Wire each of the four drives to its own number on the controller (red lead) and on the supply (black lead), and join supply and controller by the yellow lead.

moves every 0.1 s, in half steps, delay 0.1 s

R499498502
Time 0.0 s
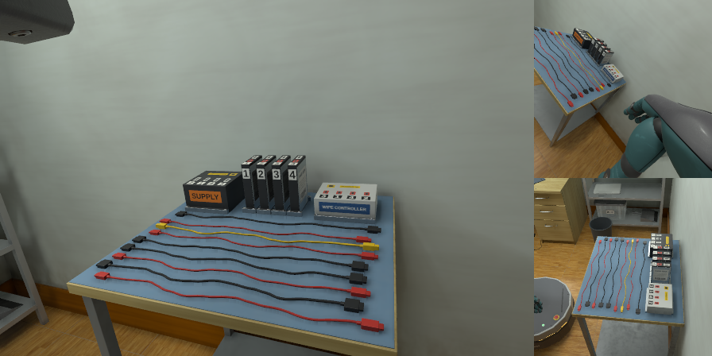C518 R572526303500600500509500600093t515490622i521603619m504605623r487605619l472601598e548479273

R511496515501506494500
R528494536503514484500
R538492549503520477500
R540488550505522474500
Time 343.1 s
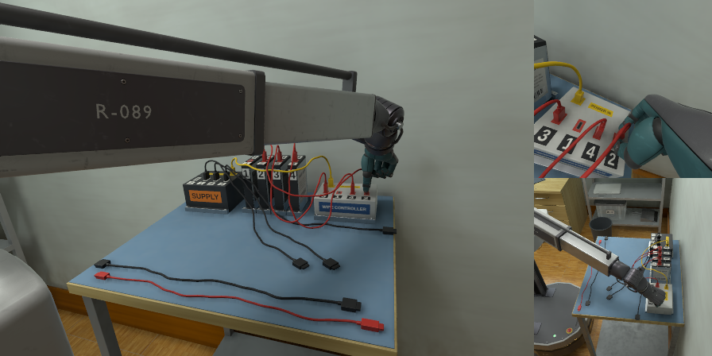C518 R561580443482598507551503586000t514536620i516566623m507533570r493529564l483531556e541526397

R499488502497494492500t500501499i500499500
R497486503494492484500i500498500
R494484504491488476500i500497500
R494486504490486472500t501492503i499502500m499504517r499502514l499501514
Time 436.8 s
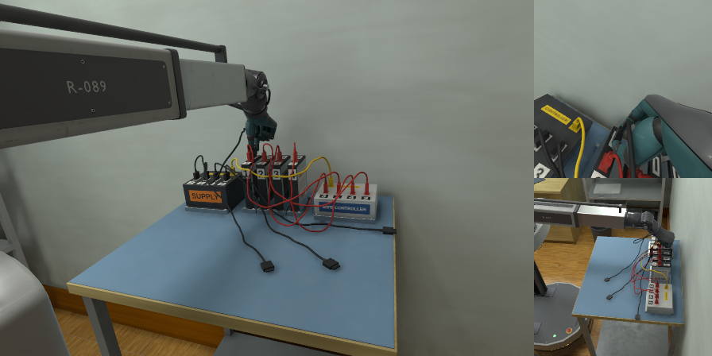C518 R488557481482598509535498594001t515533621i515567623m507532570r492529564l483531556e482508426

hold
hold
hold
Ri503480495
Rt501513495i502486497
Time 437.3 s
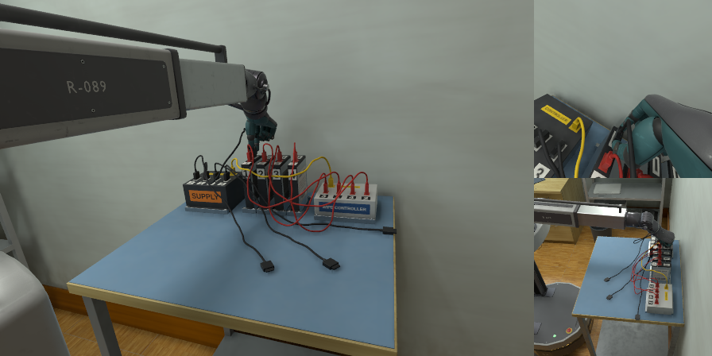C518 R488557481482598509535498594001t515533621i515567623m507532570r492529564l483531556e482508426

Rt501509497i502491498
hold
Ri501490498
hold
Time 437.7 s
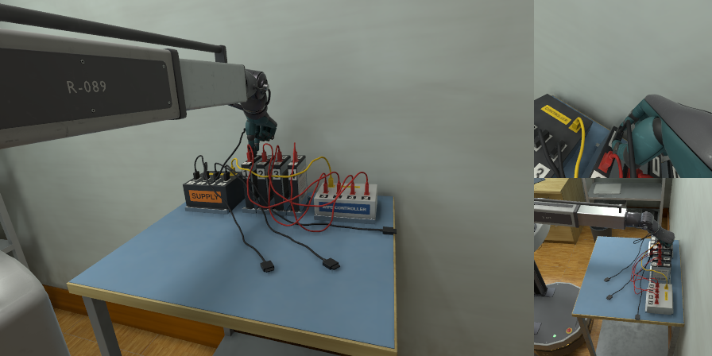C518 R488557481482598509535498594001t515533621i516568623m507532570r492529564l483531556e482508426

hold
hold
hold
hold
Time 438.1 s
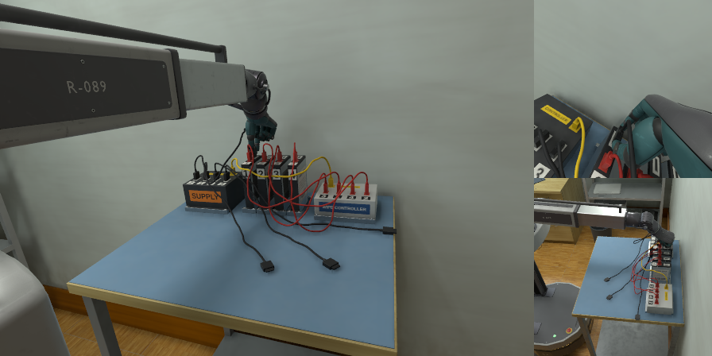C518 R488557481482598509535498594001t515533621i515568623m507532570r492529564l483531556e482508426

hold
hold
hold
hold
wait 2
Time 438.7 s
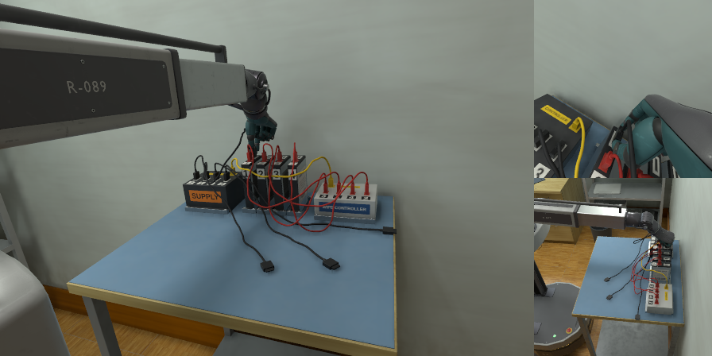C518 R488557481482598509535498594001t515533621i515568623m507532570r492529564l483531556e482508426

hold
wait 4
R502504501498502499500t501515495i502484497m500500501r500501500l501500502
R500508500t502521492i503477495
R500512500i504477494r500500499
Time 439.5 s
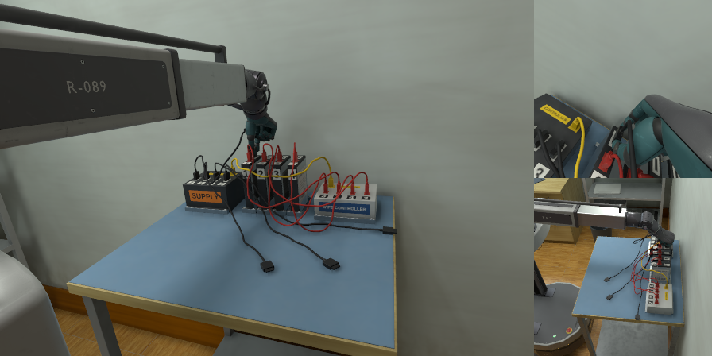C518 R488557481482598509536498593001t515534621i515568623m507532570r492529564l483531557e482508426

R500518500t504525488i505471491
R500522500500498500500t504530485i506466488
R499526502t505534482i506462485m500500499
R499530502t505537479i506457481
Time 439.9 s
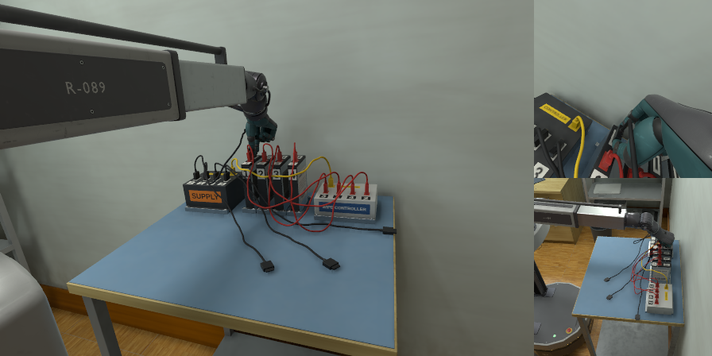C518 R489558481483598510535497594000t515535621i516567623m507532571r492529564l483531557e482509426

R499530502t507540475i509454478l501500500
R497518501500500500500t508543472i510452475
hold
hold
